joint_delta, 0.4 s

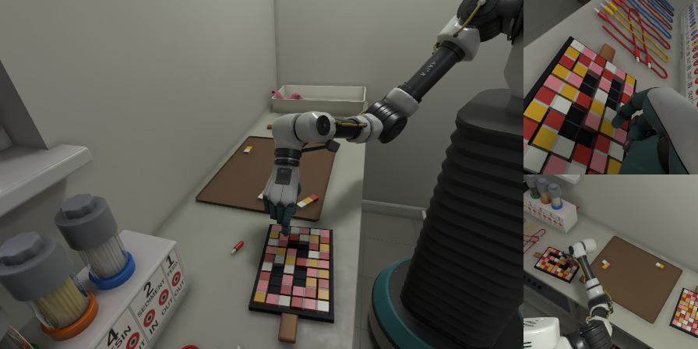R joints 32 22 78 41 -78 -31, 581 -331 65, 1 3 -100, 88 48 2, 40, tips 15 10 117, 15 85 120, 7 43 74, -10 40 66, -22 40 59. Torso joints 364. Base. Camera 958 9 526, -56 -64 -53, -72 69 -7

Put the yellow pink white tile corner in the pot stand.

R422629541586545553493t500504495i500495493m500500500l500500500 B500500500
